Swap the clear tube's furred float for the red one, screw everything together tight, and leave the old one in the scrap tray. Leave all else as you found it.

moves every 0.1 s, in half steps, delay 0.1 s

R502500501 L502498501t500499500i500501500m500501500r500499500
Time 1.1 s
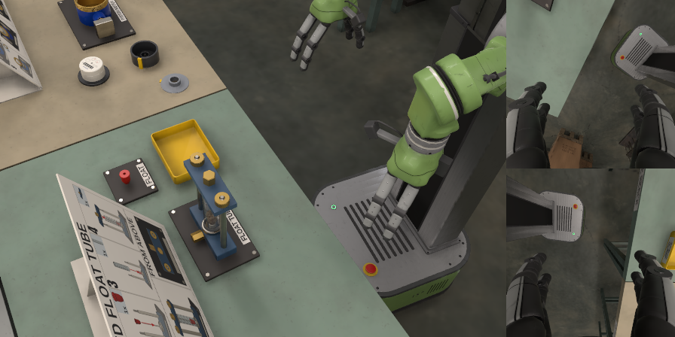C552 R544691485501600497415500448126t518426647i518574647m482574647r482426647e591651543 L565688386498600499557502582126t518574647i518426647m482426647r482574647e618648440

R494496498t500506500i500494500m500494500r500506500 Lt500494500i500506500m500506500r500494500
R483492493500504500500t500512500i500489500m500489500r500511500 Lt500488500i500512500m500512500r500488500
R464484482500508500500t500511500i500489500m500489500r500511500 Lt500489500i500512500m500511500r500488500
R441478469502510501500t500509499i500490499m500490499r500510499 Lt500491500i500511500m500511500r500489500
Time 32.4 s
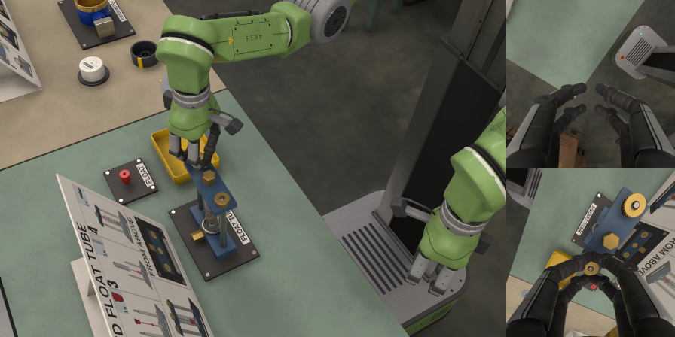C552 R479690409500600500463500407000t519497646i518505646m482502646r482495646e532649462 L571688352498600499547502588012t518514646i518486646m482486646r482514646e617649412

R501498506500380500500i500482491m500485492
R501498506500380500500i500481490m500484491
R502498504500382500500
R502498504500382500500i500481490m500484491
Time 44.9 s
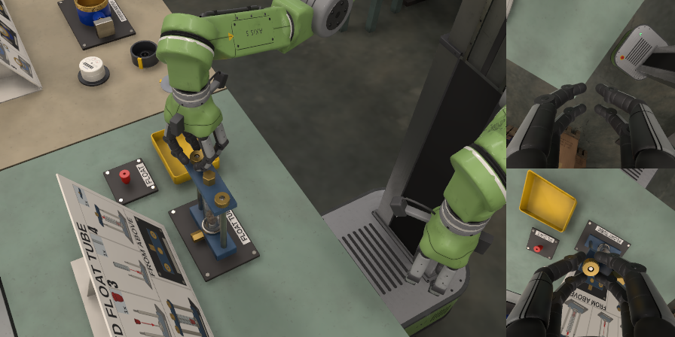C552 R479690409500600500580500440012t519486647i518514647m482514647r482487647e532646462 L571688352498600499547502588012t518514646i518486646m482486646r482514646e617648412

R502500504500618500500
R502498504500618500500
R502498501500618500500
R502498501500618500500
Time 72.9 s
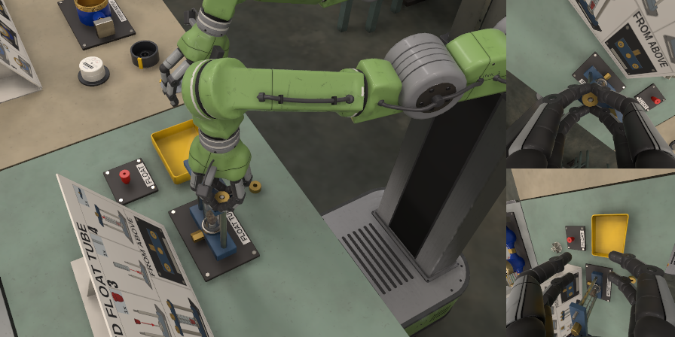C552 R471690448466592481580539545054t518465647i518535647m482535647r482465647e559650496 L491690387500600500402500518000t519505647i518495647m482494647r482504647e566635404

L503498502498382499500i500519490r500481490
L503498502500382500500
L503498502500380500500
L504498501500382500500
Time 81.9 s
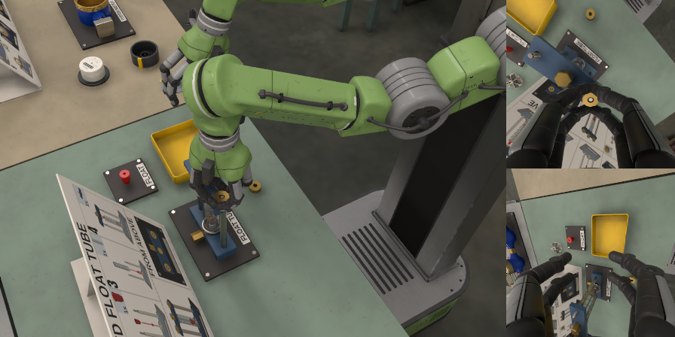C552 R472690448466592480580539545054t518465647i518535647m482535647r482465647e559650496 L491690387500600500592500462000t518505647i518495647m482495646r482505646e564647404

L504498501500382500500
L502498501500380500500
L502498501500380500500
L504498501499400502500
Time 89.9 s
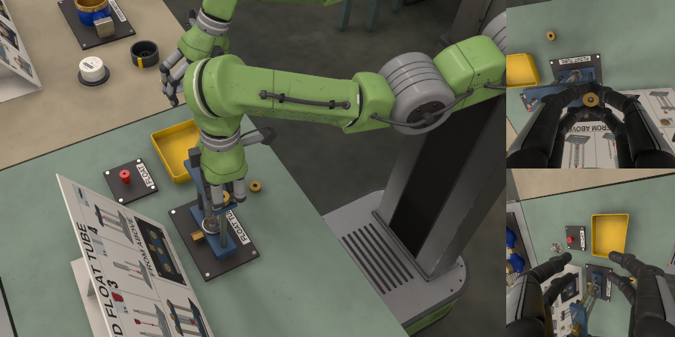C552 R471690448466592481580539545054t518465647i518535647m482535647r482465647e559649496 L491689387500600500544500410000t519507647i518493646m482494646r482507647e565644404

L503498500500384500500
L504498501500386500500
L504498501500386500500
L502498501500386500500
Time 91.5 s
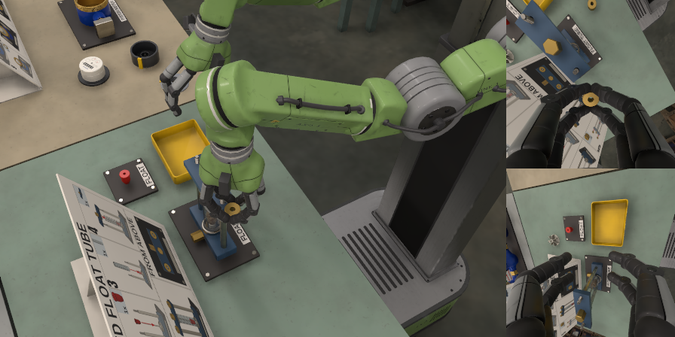C552 R474686438472595485583532546054t518465647i518535647m482535647r482465647e553644489 L496683377500600500598500478000t519507647i518493646m482494646r482507647e567643399

R523492421509500484500 L524566456500590500500
R523492418507500483500 L522586464500574500500
R522492420507500483500 L517594473499554502500
R521492424507498483500 L510602485499532502500
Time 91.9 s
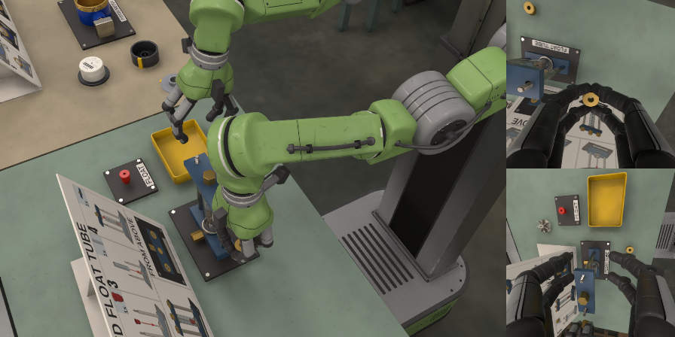C552 R479685420485598492586517547054t518465647i518535647m482535647r482465647e544638477 L500698366500600501560500420000t519507647i518493646m482494646r482507647e571647396

R520492429508498486500 L506604495499516502500
R517494437506500487500 L502600501
R516494445505500489500 L500588503
R513494460503500492500 L502566504499500502500
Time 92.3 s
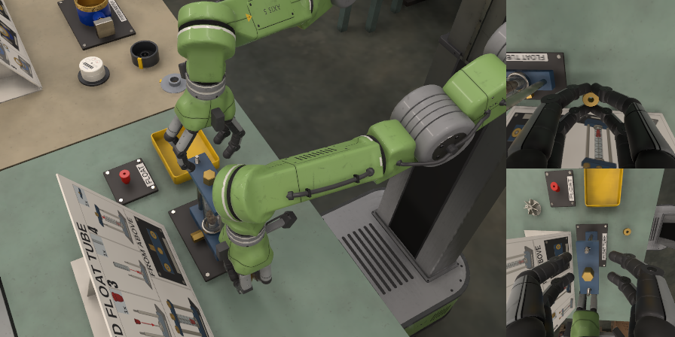C552 R483684406494600497587506549054t518465647i518535647m482535647r482465647e537631463 L501717364501600501547500412000t519507647i518493646m482494646r482507647e572652395

R510494475502500494500 L502542504
R507496490 L502520504
hold
hold
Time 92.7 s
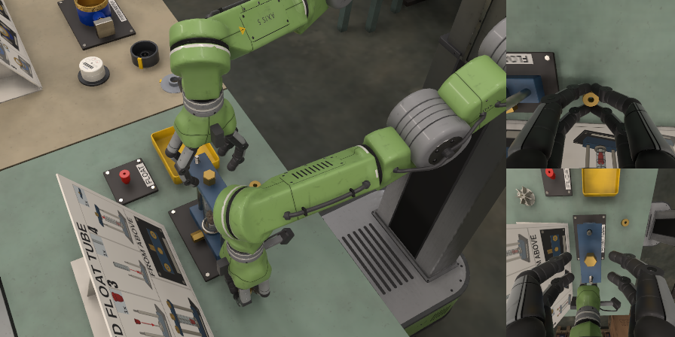C552 R485683398500600501587499549054t518465647i518535647m482535647r482465647e535627457 L501729364500600501547500411000t519507647i518493646m482494646r482507647e571653395

hold
hold
hold
hold
R500500503 L499498502
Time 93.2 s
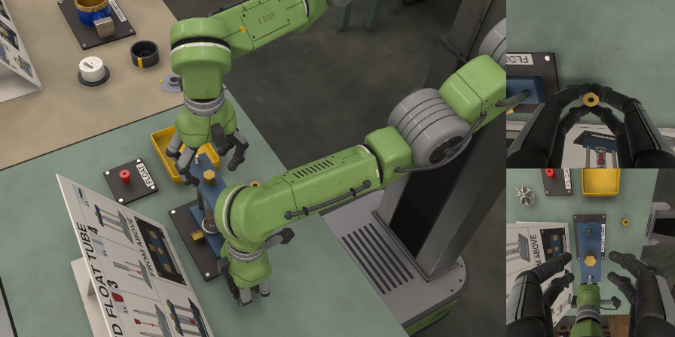C552 R485683398500600500587500549054t518465647i518535647m482535647r482465647e535627457 L501730364500600500547500412000t519507647i518493646m482494646r482507647e571654395

hold
L500496503
hold
hold
R503510502 L502510501
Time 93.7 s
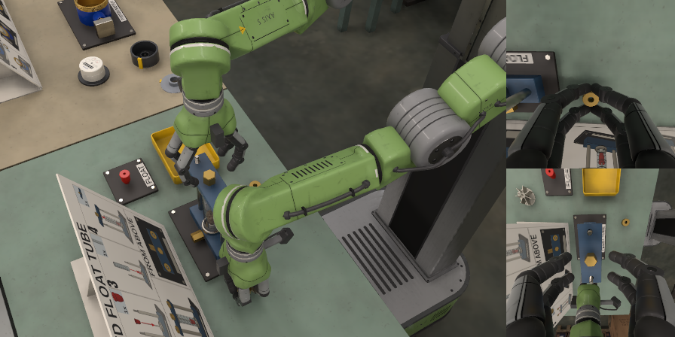C552 R485683398500600500587500549054t518465647i518535647m482535647r482465647e535627457 L501730364500600500547500412000t519507647i518493646m482494646r482507647e571653395

R503522502 L500522503
R503538502 L502528504
R502544501 L502526504
R503542502 L503516502
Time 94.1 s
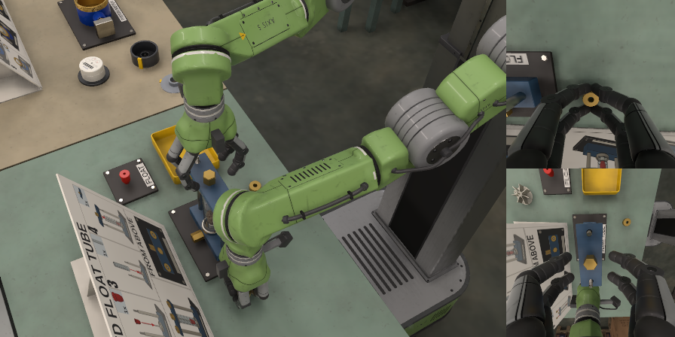C552 R485687398500600500587500549054t518465647i518535647m482535647r482465647e535629457 L501734364500600500547500412000t519507647i518493646m482494646r482507647e570653395

R503530502
R502516504
hold
hold
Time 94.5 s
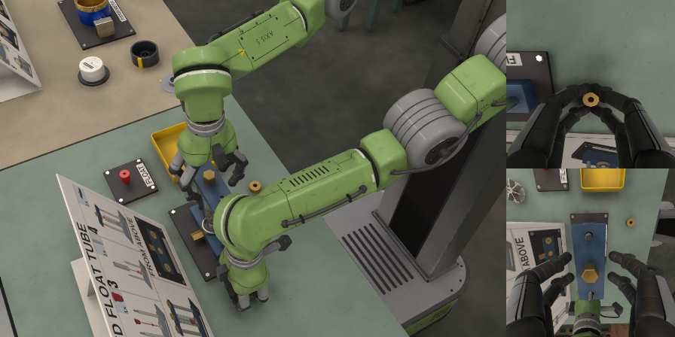C552 R485694398501600500587499549054t518465647i518535647m482535647r482465647e535632458 L501736364500600500547500412000t519507647i518493646m482494646r482507647e570653394

hold
R502498501
Lt500499499i500502499m500503499r500498499
L502496501t500504500i500496500m500497500r500504500
Lt500509500i500490500m500490500r500509500
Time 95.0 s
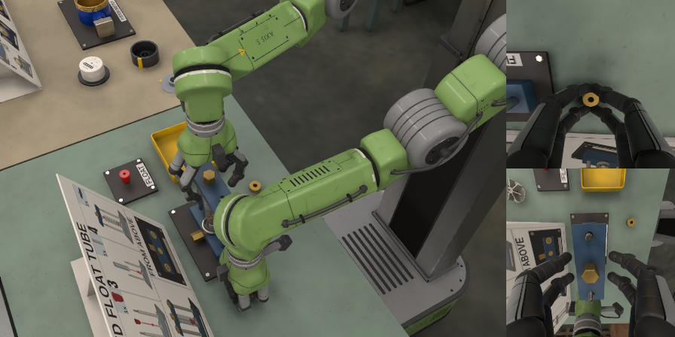C552 R485694398500600500587500549054t518465647i518535647m482535647r482465647e535633458 L501736364500600500547500412000t519507646i518493646m482494647r482507647e570653394

Lt500511500i500489500m500488500r500511500
L503496502i500491500
hold
Li500498500
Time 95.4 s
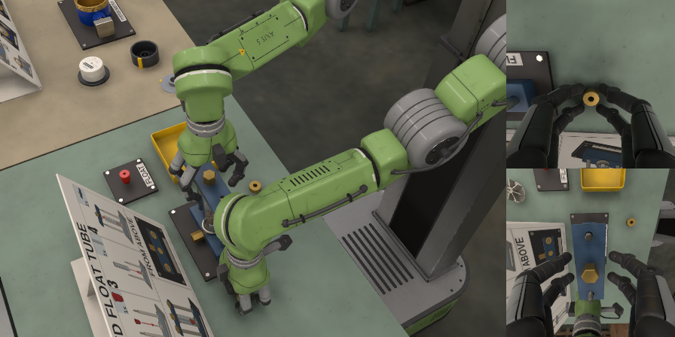C552 R485694398500600500587500549054t518465647i518535647m482535647r482465647e535633458 L501736364500600500547500412018t519518646i518483646m482483646r482517647e570653394

hold
hold
L502498504
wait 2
L503498502
hold
Rt500503500i500497500m500497500r500503500
Rt500505500i500495500m500495500r500505500
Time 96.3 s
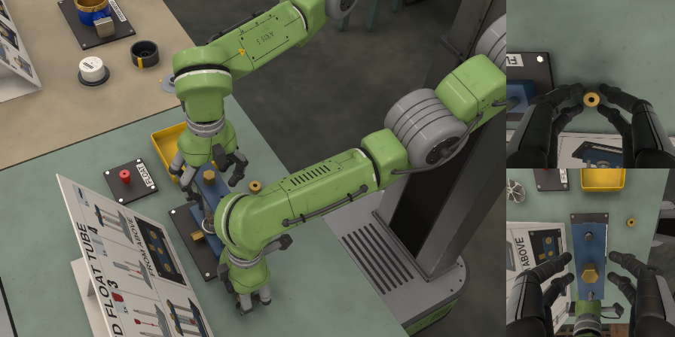C552 R485694398500600500587500549054t518465647i518535647m482535647r482465647e535633458 L501736364500600500547500412021t519519646i518481646m482481647r482519647e570653395

Rt500505500m500495500
Rt500505500i500495500m500495500r500505500
Rt500505500i500495500m500495500r500505500
Rt500502500i500495500m500495500r500505500
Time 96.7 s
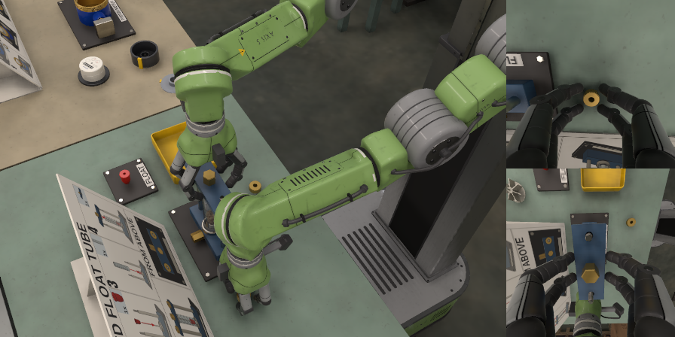C552 R485694398500600500587500549043t518471647i518529647m482529647r482470647e535633458 L501736364500600500547500412021t519519646i518481646m482481647r482519647e570653395

Ri500498500m500498500r500502500
Rt500507498i500490497m500489497r500510497
Rt500514496i500481494m500480494r500519494
Rt500518495i500476492m500475492r500524492
R502496504t500517495m500476492 L503496502
R502486504 L503486502
R502470501 L503474502
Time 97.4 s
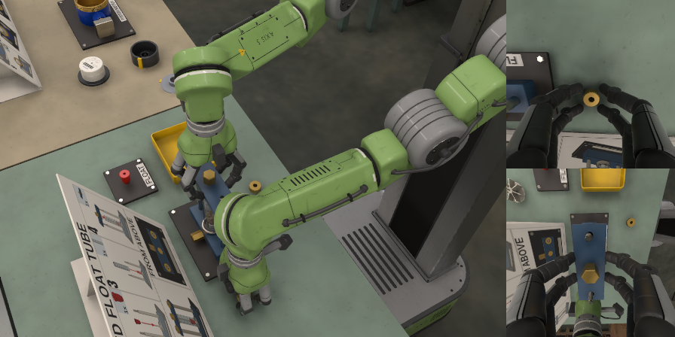C552 R485695398500600500587500549038t518473646i518527646m482527647r482473646e535633458 L501736364500600500547500412021t519519646i518481646m482481647r482519647e570653395

R502448501 L502452501
R504432505 L502432501
R509426516e501462506 L500418503
R512436528 L502416504
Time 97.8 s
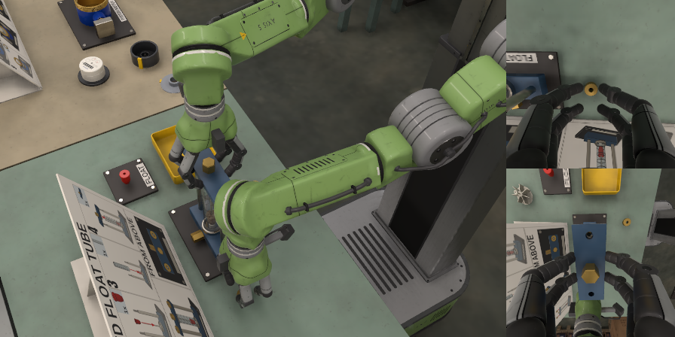C552 R485684398500600500587500549038t518473646i518527646m482527647r482473646e535629458 L501725364499600500547500412021t519519646i518481646m482481647r482519647e572654395

R520466545 L502416504
R526502560 L501416506500504497500
R532536576 L497414508498510499500
R535558583 L495414514500516500500
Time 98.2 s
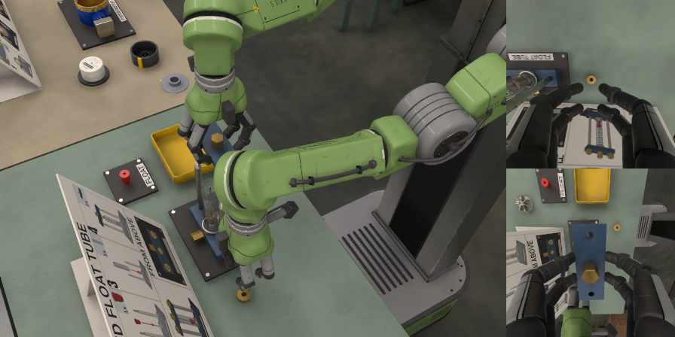C552 R489679406500600499587500549038t518473646i518527646m482527647r482473646e539628464 L501710364499600500546500411021t519519646i518481646m482481647r482519647e573651396

R534570584 L492414521501524498500
R532572583 L488414528501534498500
R526574582 L483420539501550498500
R521576578 L477428550501566498500
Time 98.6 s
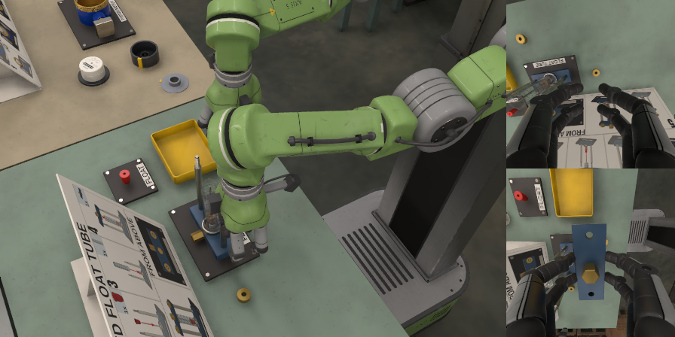C552 R495692422500600499587500549038t518473646i518527646m482527647r482473646e549638478 L499693368499600500531500405021t519519646i518481646m482481647r482519647e570645397

R514578578 L472444561498580499500
R508578576 L468458570500590500500
R505580574 L467476575500596500500
R500580570 L467488575500596500500
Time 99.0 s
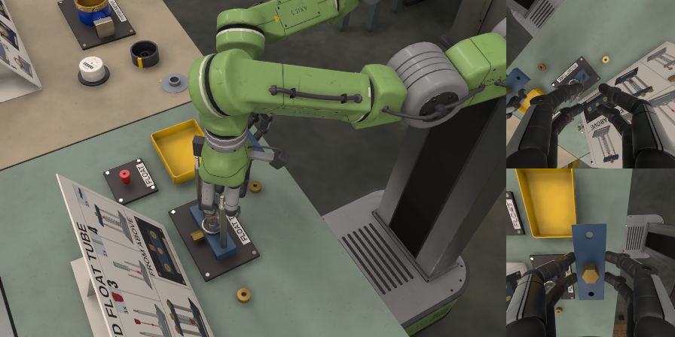C552 R498708438500600500587500549038t518473646i518527646m482527647r482473646e556647489 L494681380500600500478500402021t519519646i518481646m482481647r482519647e566637401

R496576565e516522526 L471502570500592500500
R494566557500502500500e511514520 L471508563502584501500
R496550544 L480510547502564501500
R499530529 L488506531500540500500
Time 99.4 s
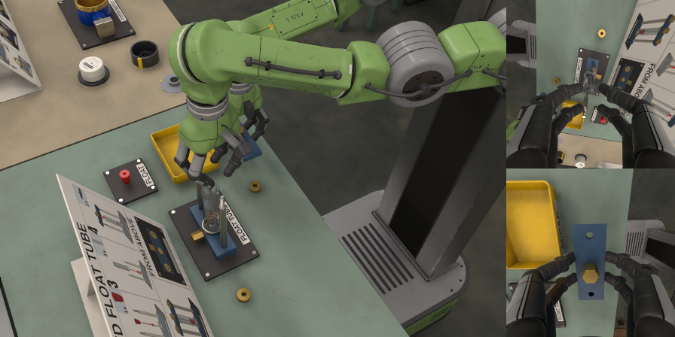C552 R497724451501600500588499548038t518473646i518527646m482527647r482473646e560652495 L487681394500600500423500436021t519519646i518481646m482481647r482519647e562633407

R502512511 L498502513500518500500
hold
R503496500
hold
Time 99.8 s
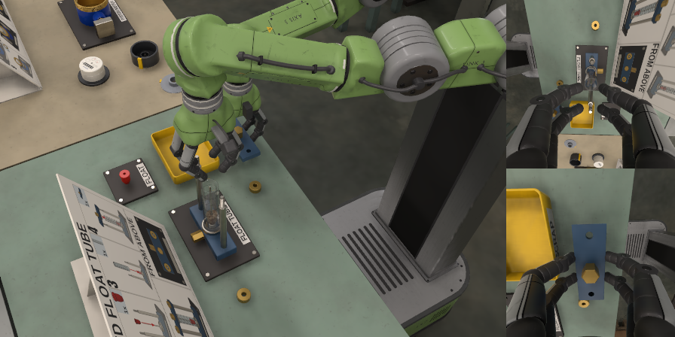C552 R497729455501600500588499548038t518473646i518527646m482527647r482473646e561653496 L485682398501600500413501451021t519519646i518481646m482481647r482519647e560632409

hold
hold
R503496500
L503498500
R504496498
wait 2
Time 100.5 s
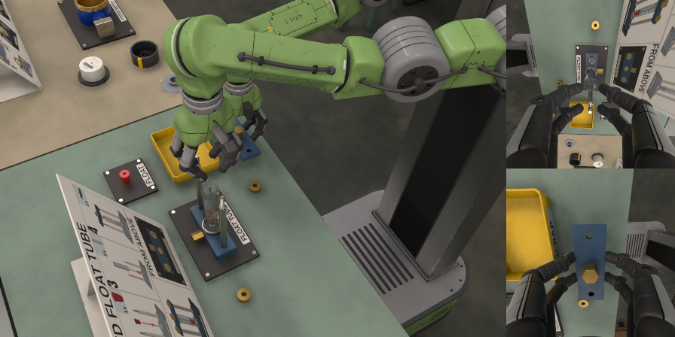C552 R497728455501600500588499548038t518473646i518527646m482527647r482473646e561653496 L485682398501600500413500451021t519519646i518481646m482481647r482519647e560632409

hold
R502504501 L503510500t500503500i500497500m500497500r500503500
R500512500 L503524500
R500522500 L504542498m500497500
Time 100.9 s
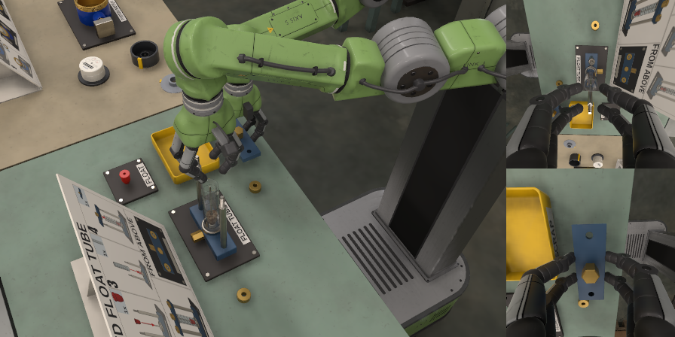C552 R497729455501600500588499548038t518473646i518527646m482527647r482473646e561653496 L485684398501600500413501451024t519520646i518480646m482480647r482520647e560632409

R501526498 L502556497
R503522500 L501566498
R504516501 L503566500
R503506500 L504564501
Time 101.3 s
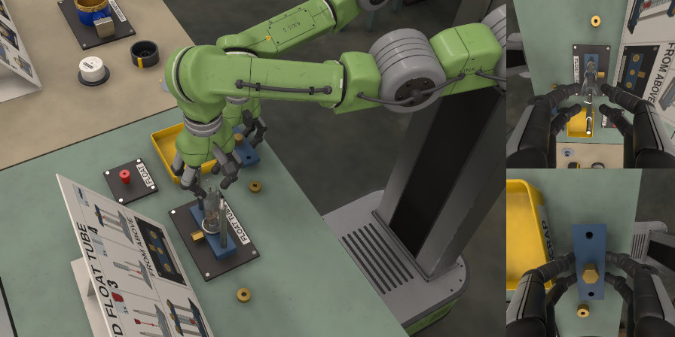C552 R497734454501600500588499548038t518473646i518527646m482527647r482473646e560655495 L484695398501600500413501451027t519522646i518479646m482478647r482522647e561637409

L504562501
L503548500
R502498501500498500500 L503532500
L503516500
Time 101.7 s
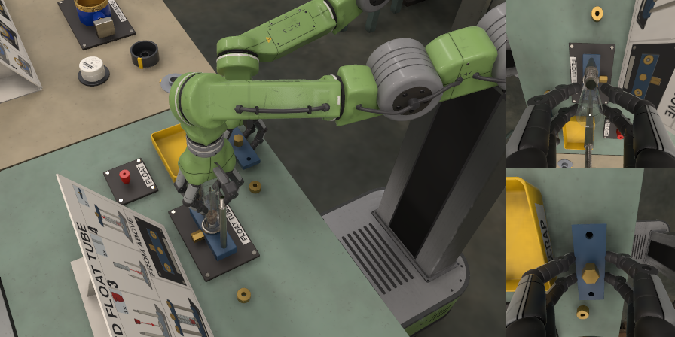C552 R497735454501600500588499548038t518473646i518527646m482527647r482473646e560655495 L485707398501600500413501451027t519522646i518478646m482478647r482522647e561641409

hold
hold
hold
R503500500t500508498i500488497m500488497r500512497 Lt500496500i500504500m500505500r500495500
Rt500501500i500499500m500499500r500501500
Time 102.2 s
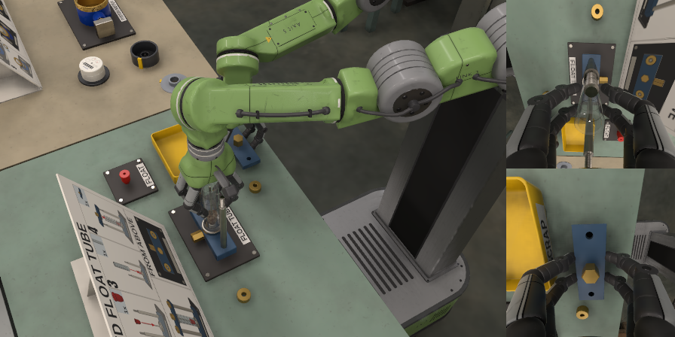C552 R497735455501600500587499549038t518473646i518527646m482527647r482473646e560655495 L485708398501600500413500451027t519522646i518479646m482478647r482522647e561642409

Rt500499500i500501500m500501500r500499500 Lt500496500i500504500m500505500r500495500
Rt500498500i500501500m500501500r500499500 Lt500496500i500504500m500505500r500495500
Rt500498500i500502500m500502500r500498500 Lt500496500i500504500m500505500r500495500
Rt500498500i500502500m500502500r500498500 Lt500496500i500504500m500505500r500495500
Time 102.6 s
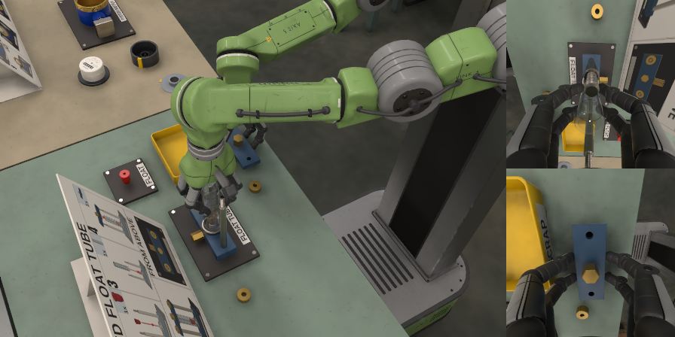C552 R497735454501600500587499549043t518471647i518529646m482529647r482471646e560655495 L485708398500600500413500451018t519517646i518483646m482484647r482516647e561642409

Rt500495500i500505500m500506500r500494500 Lt500496500i500504500m500505500r500495500
Ri500505500r500495500 Lt500496500i500505500m500501500r500494500
R502498501 Lt500499500i500502500m500503499r500497499
Lt500496498i500507497m500509496r500492496
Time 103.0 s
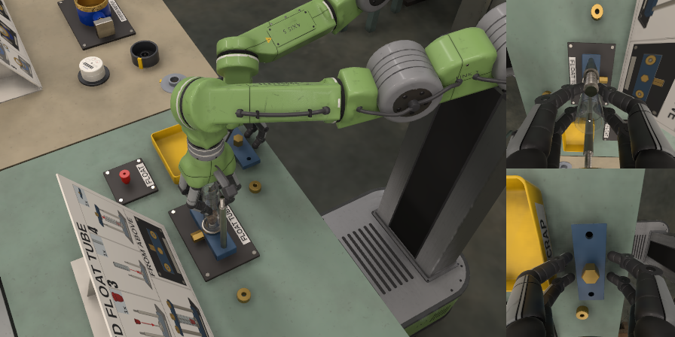C552 R497735454501600500587499549051t518466647i518533646m482534647r482466646e560655495 L485708398500600500413500451011t519513647i518486647m482487647r482512648e561642409

L503492500t500497498i500506497m500508497r500494497
L503480500
L503464500i500504498m500505498r500495498
L502448501
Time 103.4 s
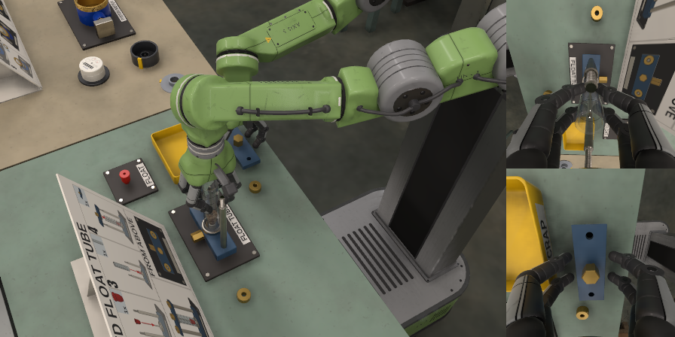C552 R497735455501600500587499549054t518465647i518535646m482535647r482465646e560655495 L485707398500600500413500451010t519513646i518487646m482488646r482511647e561642409

R503494500 L502436501
R503486500 L503434502e496468499
R503476500 L504436501i500506498m500506498r500494498e496466499
R502466497500498500500 L503434500500502500500
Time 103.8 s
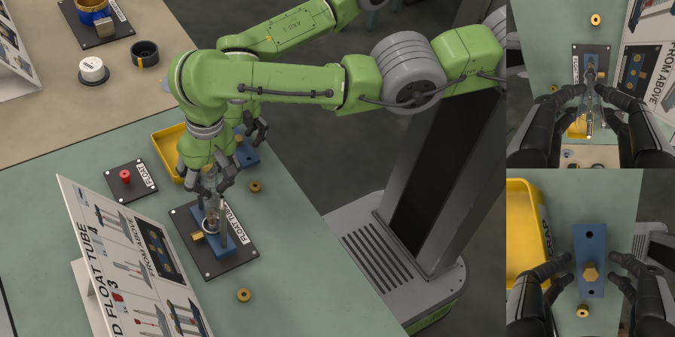C552 R497734454501600500587499549054t518465647i518535646m482535647r482465646e560655495 L485694398500600500413500451010t519512646i518487646m482488646r482511647e561638409

R502458494499494502500 L501434498
R504454488498490503500 L503434500
R505456479498480506500 L503434500
R505462465499468509500 L502434501
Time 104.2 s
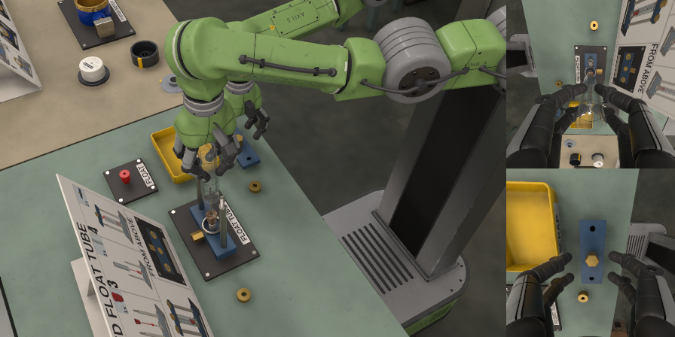C552 R497725453499600499585502553054t518465647i518535646m482535647r482465646e561653496 L485681398500600500412500452009t519513646i518487646m482488646r482511647e561632409

R507470451498456510500 L504434498
R508478440497446515500 L506432495
R510482434497440518500 L513434482
R510484429499436519500 L522440464
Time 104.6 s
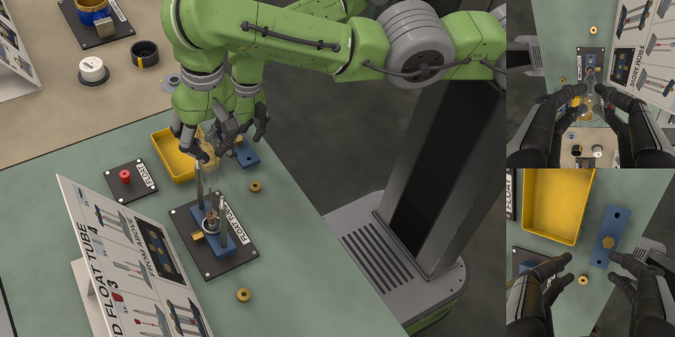C552 R497720442491599496562509578054t518465647i518535646m482535647r482465646e562651495 L485667397500600500412500452009t519513646i518487646m482488646r482511647e560624408

R509484428501436520500 L534462444
R509484428501436523500 L545488424
R510484426503436524500 L552512412
R512484428506436523500 L554524408
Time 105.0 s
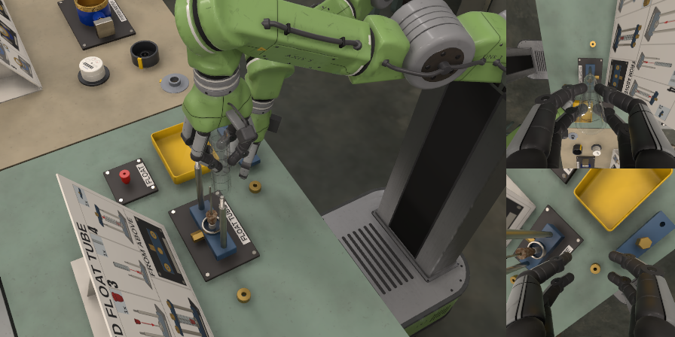C552 R498717429481598491525514596054t518465647i518535646m482535647r482465646e562651491 L490661387500600500412500452009t519513646i518487646m482488646r482511647e563620404

R509484431507440525500 L554528408
R509486438508444523500 L554528408
R506488446508452520500 L549530415500500497500
R506490456506460516500 L542530429
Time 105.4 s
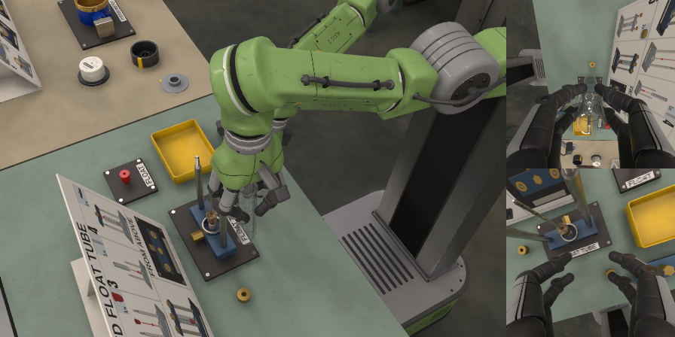C552 R500714413469594486476507597054t518465647i518535646m482535647r482465646e562651487 L502667365500600500412500452009t519513646i518487646m482488646r482511647e570624396

R506492467505470513500e499490484 L530528450
R502492477505478511500 L518528474
R502494487503488507500 L507520493
R502498497500494503500 L503510502
